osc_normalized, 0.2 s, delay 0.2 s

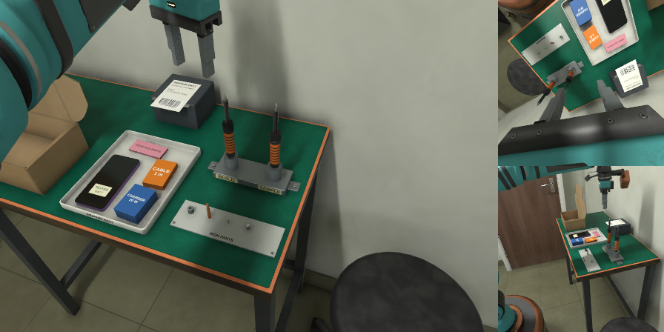R 762 39 258, 0 -1 -100, 38 92 0, 60. Camera 238 -217 582, 67 21 -71, 27 -96 -3

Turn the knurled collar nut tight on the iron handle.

[0.000, 0.001, 0.000, 0.000, 0.000, 0.000, -0.08]
